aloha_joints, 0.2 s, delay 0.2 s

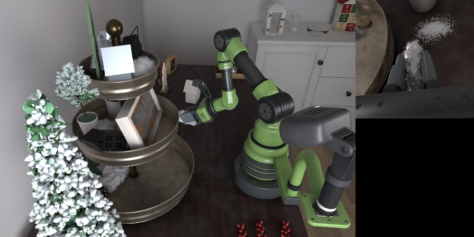R joints 54 56 142 119 87 -35, 258 -187 870, 83 -20 -52, -25 -97 -4, 22. Camera 204 700 1468, 8 -82 -57, -100 -9 -1
[0.945, 0.976, 2.483, 2.074, 1.521, -0.613, 0.24]

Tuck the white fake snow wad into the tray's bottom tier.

[0.937, 0.969, 2.482, 2.049, 1.522, -0.611, 0.18]
